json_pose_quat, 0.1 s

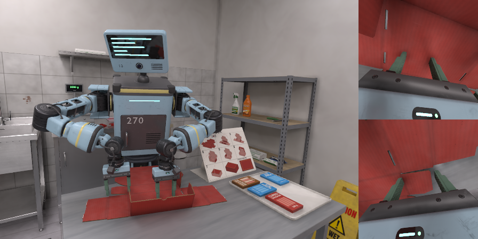R 396 -150 15, 0 5 -100, -1 -100 -5, 80. L 479 48 15, 5 0 -100, 6 -100 0, 59. Base. Camera 1286 -147 480, -94 29 -16, 29 96 3
{"right": {"position": [0.396, -0.150, 0.015], "rotation": [0.027, -1.000, 0.003, -0.001], "gripper": 0.080}, "left": {"position": [0.479, 0.048, 0.015], "rotation": [0.000, 0.999, 0.030, 0.023], "gripper": 0.059}, "base": [0.000, 0.000, 0.000]}

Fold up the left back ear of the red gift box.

{"right": {"position": [0.398, -0.145, 0.019], "rotation": [0.059, -0.998, 0.003, -0.001]}, "left": {"position": [0.477, 0.049, -0.001], "rotation": [0.003, 0.999, 0.030, 0.021], "gripper": 0.060}}
